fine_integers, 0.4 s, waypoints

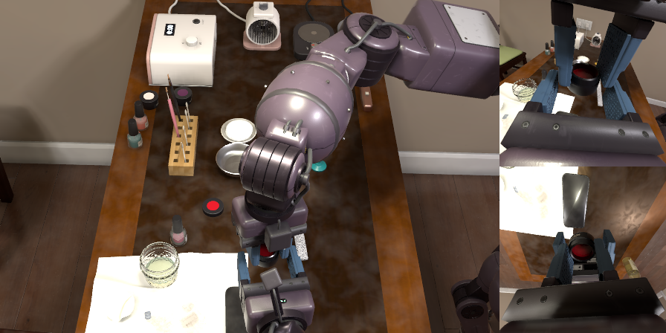R 773 170 234, 0 -1 -100, -95 -32 0, 34. L 771 171 198, 19 -98 0, -98 -19 -2, 66. Camera 806 760 1047, 0 -68 -73, -100 -2 2
77300,16957,23397,25448,-18245,171,3364,77097,17072,19818,13430,-11283,13569,6643

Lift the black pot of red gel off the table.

77256,16924,23157,25481,-18280,158,0,77132,17014,19819,13421,-11288,13571,6643
